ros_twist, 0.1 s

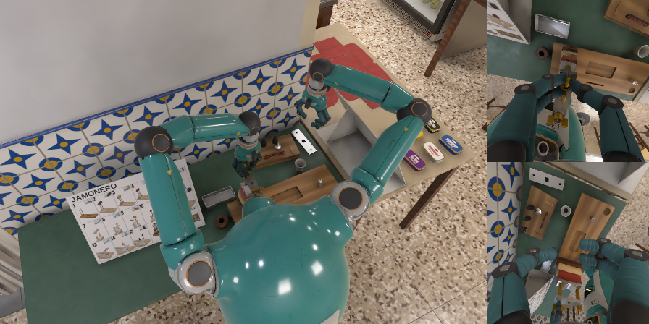R 389 -327 348, 1 1 -100, -91 -41 -1, 29, tips 0 -23 129, 12 23 131, -12 22 130. L 323 -54 294, -1 2 -100, 17 -99 -2, 5, tips 0 12 144, 12 -9 145, -12 -13 146. Base. Camera -312 234 1336, 53 -23 -82, -41 -91 -1

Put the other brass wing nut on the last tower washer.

right_twist: {linear: {x: 0.000, y: 0.000, z: 0.000}, angular: {x: 0.00, y: 0.00, z: 0.00}}
right_gripper: {position: 0.029}
right_thumb: {thumb_x: 0.000, thumb_y: 0.000, thumb_z: 0.000}
right_index: {index_x: 0.000, index_y: 0.000, index_z: 0.000}
right_middle: {middle_x: 0.000, middle_y: 0.000, middle_z: 0.000}
left_twist: {linear: {x: 0.000, y: 0.000, z: 0.000}, angular: {x: 0.00, y: -0.01, z: -1.71}}
left_gripper: {position: 0.000}
left_thumb: {thumb_x: 0.000, thumb_y: 0.000, thumb_z: 0.000}
left_index: {index_x: 0.000, index_y: 0.000, index_z: 0.000}
left_middle: {middle_x: 0.000, middle_y: 0.000, middle_z: 0.000}
cmd_vel: {linear: {x: 0.000, y: 0.000}, angular: {z: 0.00}}
